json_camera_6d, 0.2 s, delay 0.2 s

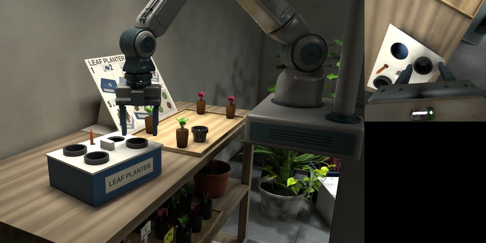R -111 24 915, -1 96 29, 100 1 2, 69. Base. Camera 404, 1 -96 -28
{"arm": {"position": [-0.111, 0.024, 0.915], "rotation": [-0.017, -0.287, 0.958, 1.000, 0.009, 0.021], "gripper": 0.069}, "base": [0.000, 0.000, 0.000]}

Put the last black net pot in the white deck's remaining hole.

{"arm": {"position": [-0.063, -0.028, 0.973], "rotation": [-0.010, -0.287, 0.958, 1.000, 0.011, 0.013], "gripper": 0.072}, "base": [0.000, 0.000, 0.000]}
